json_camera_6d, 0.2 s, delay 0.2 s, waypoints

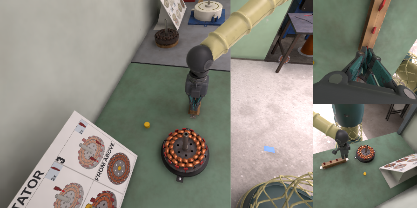R 164 0 728, 10 63 77, 96 14 -24, 2. Camera 640, -9 -64 -76
{"arm": {"position": [0.164, 0.000, 0.728], "rotation": [0.260, -0.760, 0.595, 0.960, 0.139, -0.242], "gripper": 0.002}}

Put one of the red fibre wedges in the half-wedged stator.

{"arm": {"position": [0.161, -0.026, 0.697], "rotation": [0.260, -0.761, 0.594, 0.961, 0.141, -0.240], "gripper": 0.000}}
